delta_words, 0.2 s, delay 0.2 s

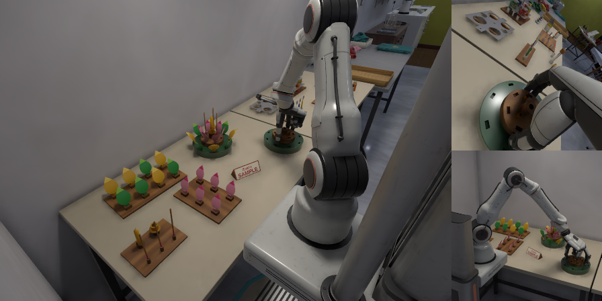R 282 637 1060, -2 100 0, 61 1 79, 104, tips 21 6 177, 34 132 178, 9 131 178, -14 61 80, -31 60 72. Base. Camera 698, 0 57 82, 100 1 0

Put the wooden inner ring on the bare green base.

R left 12 near 24 tipaway 0 close 14t501526499i498481501m500484499r500500500l501500500 B500500500
